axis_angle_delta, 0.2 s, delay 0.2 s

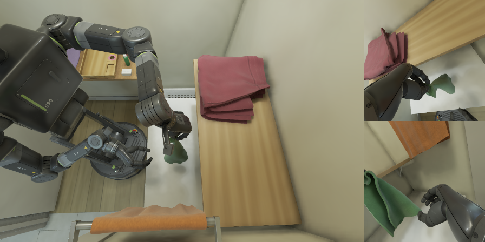R 446 -75 221, 78 47 -42, 55 -83 8, 24, tips 16 29 123, 21 69 125, 4 68 125, -13 70 122, -28 72 110. L 549 -3 384, -22 -15 -96, -79 -55 26, 0, tips 15 -44 123, 26 -57 125, 5 -46 121, -10 -43 56, -22 -42 51. Base. Camera 617 -182 987, -10 38 -92, 95 31 3

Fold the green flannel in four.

right position: 2.2 2.2 2.5; rotation: 0.14 0.10 -0.99 7.3; gripper: 3.0; thumb: -0.1 -0.5 0.1; index: 0.0 0.1 0.0; middle: 0.0 0.0 0.0; ring: 0.0 0.0 0.0; little: 0.0 -0.1 0.0
left position: 0.4 -0.8 0.0; rotation: 0.01 0.03 1.00 5.0; thumb: 0.4 -1.9 -1.0; index: -0.4 1.4 -0.6; middle: 0.0 0.3 -0.1; ring: 0.0 0.0 0.0; little: 0.0 0.0 0.0
